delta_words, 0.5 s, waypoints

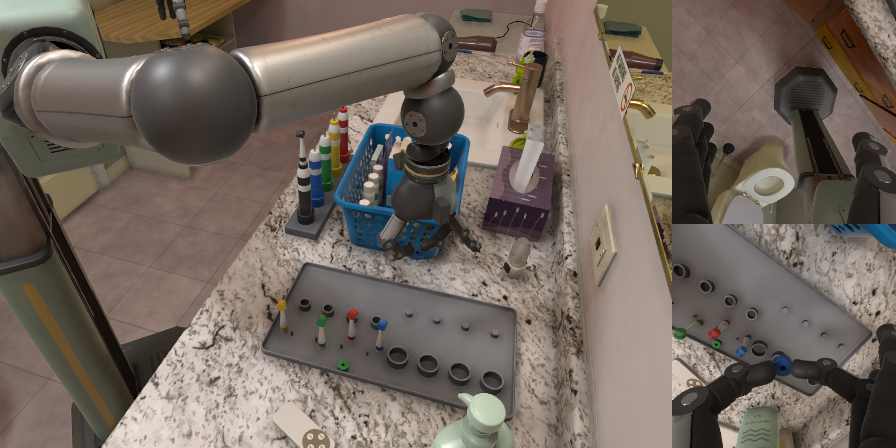R 125 501 530, 3 100 0, 94 -3 35, 11, tips 0 -16 129, 23 87 141, 0 13 131, -23 89 140. L -347 324 1084, 0 100 0, 42 0 -91, 126, tips 0 76 145, 23 -74 147, 0 -74 147, -23 -74 147. Base. Camera 670, 0 64 77, 100 0 0

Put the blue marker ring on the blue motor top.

R left 68 up 54 away 127 ccw 33 tipleft 1 close 11t500502499i500500500m500497498r500504497 L right 0 tipaway 0 B500500500
